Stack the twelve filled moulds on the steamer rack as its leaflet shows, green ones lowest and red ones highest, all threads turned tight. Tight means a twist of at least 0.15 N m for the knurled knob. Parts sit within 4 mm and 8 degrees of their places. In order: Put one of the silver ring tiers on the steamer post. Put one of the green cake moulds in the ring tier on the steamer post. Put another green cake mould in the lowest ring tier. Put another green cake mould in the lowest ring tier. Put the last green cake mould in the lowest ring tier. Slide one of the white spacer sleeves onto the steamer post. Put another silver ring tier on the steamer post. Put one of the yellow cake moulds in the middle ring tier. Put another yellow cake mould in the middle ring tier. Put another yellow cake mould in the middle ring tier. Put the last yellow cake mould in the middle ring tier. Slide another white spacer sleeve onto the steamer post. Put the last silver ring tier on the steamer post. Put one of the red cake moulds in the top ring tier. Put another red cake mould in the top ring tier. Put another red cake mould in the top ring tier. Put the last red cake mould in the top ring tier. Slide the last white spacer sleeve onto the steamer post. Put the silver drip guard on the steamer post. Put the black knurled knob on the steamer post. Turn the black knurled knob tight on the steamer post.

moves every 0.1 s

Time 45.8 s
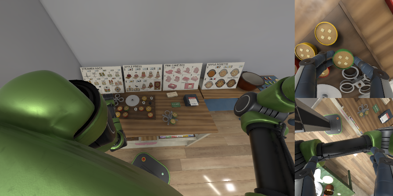C555 R574553252500600500555500583126t500425646i512574647m488574647e598578290 L411715376500600500430500571043t500530645i512470647m488469646e454658283 E533554

L550472495500512500500
L563481494500516500500
L571490493500518500500
L574496492500520500500
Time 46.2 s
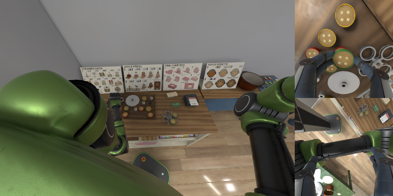C555 R574553252500600500555500583126t500425646i512574647m488574647e598578291 L430708374499600500443500582043t500530645i512470647m488469646e458659276 E533554

L575499492500521499500
L575500492500522499500
L575501493500522499500
L575501493500523499500
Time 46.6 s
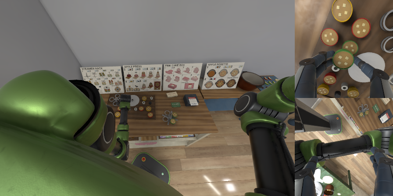C555 R574553252500600500555500583126t500425646i512574647m488574647e598578291 L454709372499600500465500594043t500530645i512470647m488469646e460659270 E533554

L575501493500523499500
L575501493500523499500
L575501492500523499500
L575501492500523499500
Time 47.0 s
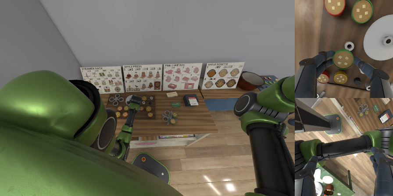C555 R574553252500600500555500583126t500425646i512574647m488574647e597578291 L479709370499600500490500599043t500530645i512470647m488469646e459659268 E533554

L575501493500522499500
L576500493500522499500
L576500493500521499500
L576501493500521499500
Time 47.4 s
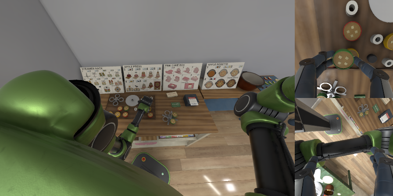C555 R574553252500600500555500583126t500425646i512574647m488574647e597578291 L503710367499600500514500599043t500530645i512470647m488469646e460659273 E533554

L576501493500520499500
L575501493499520499500
L575500493499519499500
L575500493500518499500
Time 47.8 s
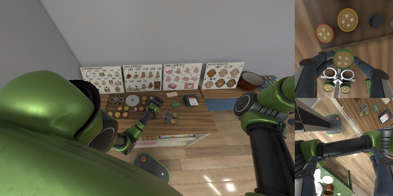C555 R574553252500600500555500583126t500425646i512574647m488574647e597578291 L527710365499600500536501593043t500530645i512470647m488469646e467658280 E533554

L573501493500516499500
L567503494500514499500
L550508495500510499500
L532511496500507499500
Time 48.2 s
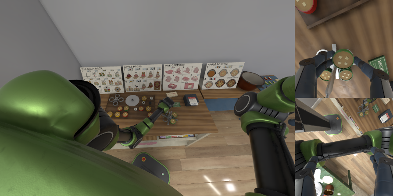C555 R574553252500600500555500583126t500425646i512574647m488574647e597578291 L546711364499600500548501588043t500530645i512470647m488469646e476656287 E533554

L515510498
hold
hold
L499500499500500499500
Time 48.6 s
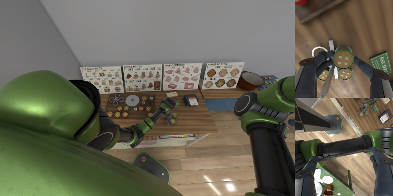C555 R574553252500600500555500583126t500425646i512574647m488574647e597578291 L550714363499600500551500586043t500530645i512470647m488469646e478655288 E533554

hold
hold
L500502499
L499506500
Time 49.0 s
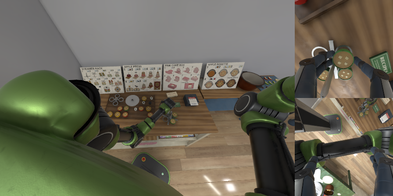C555 R574553252500600500555500583126t500425646i512574647m488574647e597578291 L550715363500600500551500586043t500530645i512470647m488469646e478655288 E533554

L499512500
L499515500
L499515499
L500512499t500490498i500508499m500508499
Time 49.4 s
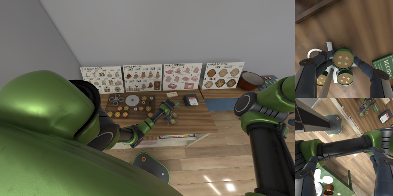C555 R574553252500600500555500583126t500425646i512574647m488574647e597578291 L550719363500600500551500586043t500530645i512470647m488469646e478655289 E533554

L500507499t500497500i500503500m500503500
Lt500501500i500499500m500499500
Lt500502500i500498500m500498500
Lt500503500i500497500m500497500
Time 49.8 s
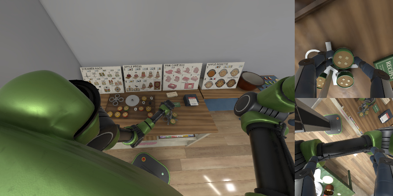C555 R574553252500600500555500583126t500425646i512574647m488574647e597578291 L550721363500600500551500586047t500532645i512468647m488468647e479655289 E533554

hold
hold
Lt500502500i500498500
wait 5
L498499499
hold
hold
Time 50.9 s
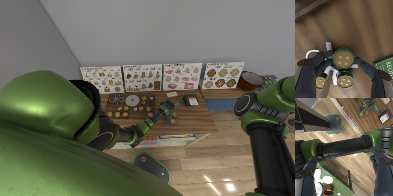C555 R574553252500600500555500583126t500425646i512574647m488574647e597578291 L550721363500600500551500586053t500535645i512465647m488466647e478655289 E533554

hold
hold
L499493500
L497485500500499500500
L485476501500496500500
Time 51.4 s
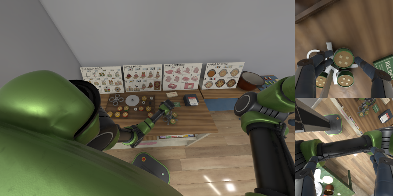C555 R574553252500600500555500583126t500425646i512574647m488574647e597578291 L550719363500600500551500586053t500535645i512465647m488466647e478655288 E533554

L470472502500491500500t500502500i500499500m500498500
L452477504500486500500
L439485505500481500500
L432492506500478500500
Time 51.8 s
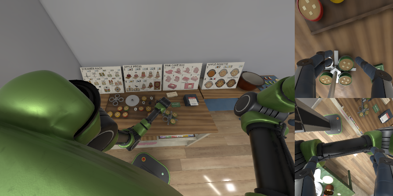C555 R574553252500600500555500583126t500425646i512574647m488574647e597578291 L537712365500600500539500592055t500537645i512465647m488464647e472657284 E533554

L429496507500477501500
L429497507500476501500
L430498507500476501500
L432498506500475501500
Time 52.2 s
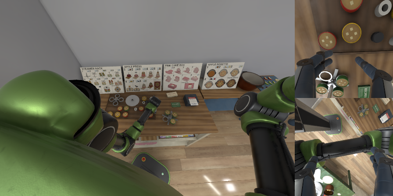C555 R574553252500600500555500583126t500425646i512574647m488574647e597578291 L517711367501600500517500599055t500537645i512465647m488464647e464659278 E533554

L433498506500475501500
L434497506500475501500
L435497506500476501500
L436498506501476501500
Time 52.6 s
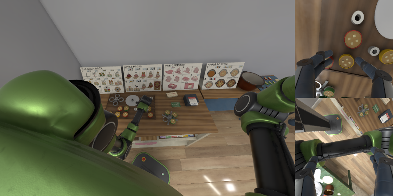C555 R574553252500600500555500583126t500425646i512574647m488574647e597578291 L493710370501600500485501599055t500537645i512465647m488464647e461659273 E533554

L437498505500476501500
L438498505500475501500
L439497506500475501500
L439497506500476501500
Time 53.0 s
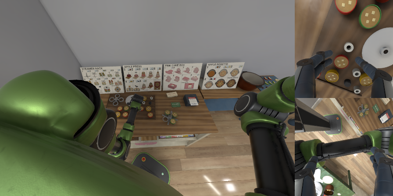C555 R574553252500600500555500583126t500425646i512574647m488574647e598578291 L473710372501600499459501591056t500537645i512465647m488464647e460659272 E533554

L438497506500476501500
L439499505500476501500
L443501505500478501500
L456507503500483501500
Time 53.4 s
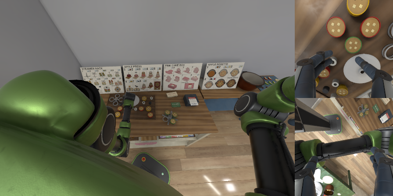C555 R574553252500600500555500583126t500425646i512574647m488574647e598578291 L453709374501600500436501577056t500537645i512465647m488464647e460659275 E533554

L472511502500489501500
L486509500
L494505500
hold
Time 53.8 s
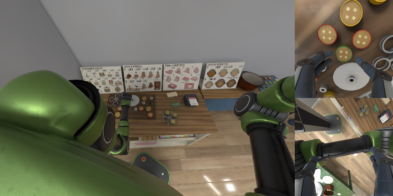C555 R574553252500600500555500583126t500425646i512574647m488574647e598578290 L446712375500600499429500571056t500537645i512465647m488464647e459659276 E533554

hold
hold
L501503499501500500500
L501507499
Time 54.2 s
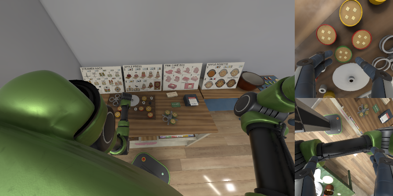C555 R574553252500600500555500583126t500425646i512574647m488574647e598578291 L446713375500600500429500571056t500537645i512465647m488464647e459659276 E533554

L501514498
L500517498
L500517499
L500514499
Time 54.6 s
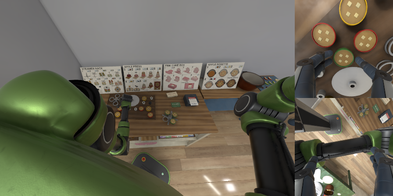C555 R574553252500600500555500583126t500425646i512574647m488574647e598578291 L446718375500600500429500571056t500537645i512465647m488464647e459659276 E533554

hold
hold
hold
Lt500496500i500505500m500504500
Lt500489500m500511500
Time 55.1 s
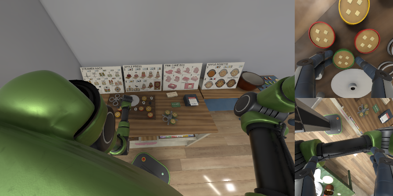C555 R574553252500600500555500583126t500425646i512574647m488574647e598578291 L446720375500600500429500571054t500536645i512465647m488465647e459659276 E533554

Li500505500
Lt500495500i500506500m500506500
Li500503499m500503499
Lt500492498i500506499m500507498
Lt500487496i500509497m500511497
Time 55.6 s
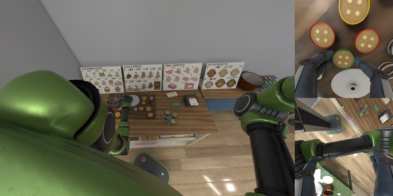C555 R574553252500600500555500583126t500425646i512574647m488574647e598578291 L446720375500600500429500571045t500531646i512469647m488469647e459659276 E533554

Lt500485496i500510498m500512497
L500498499i500511497
L500492499i500511498
L502484498m500512497
